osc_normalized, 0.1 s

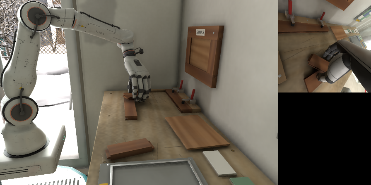R 559 128 36, -16 6 -98, 48 -87 -13, 76, tips 21 18 177, 30 115 178, 6 115 178, -18 116 173, -39 118 155. Camera 383 -781 356, 19 93 -32, 98 -20 0

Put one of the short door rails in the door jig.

[0.000, 0.000, 0.000, 0.000, 0.000, 0.000, -0.09, 0.000, 0.019, 0.000, 0.000, -0.010, 0.000, 0.000, -0.010, 0.000, 0.000, -0.010, 0.000, 0.000, -0.007, 0.000]
